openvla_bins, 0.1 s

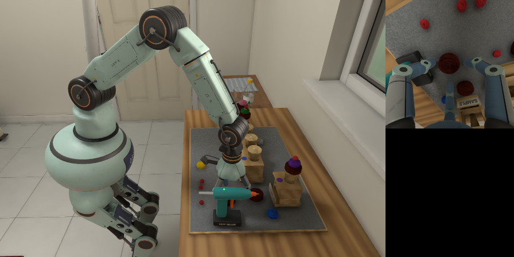R 125 217 894, 2 83 56, 78 -36 51, 63, tips 0 -40 147, 34 20 147, -34 20 146. Base. Camera 1487, -3 -83 -56

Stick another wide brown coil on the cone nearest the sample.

128 133 131 128 128 128 113 128 128 128 128 128 128 128 128 128 128 128 128
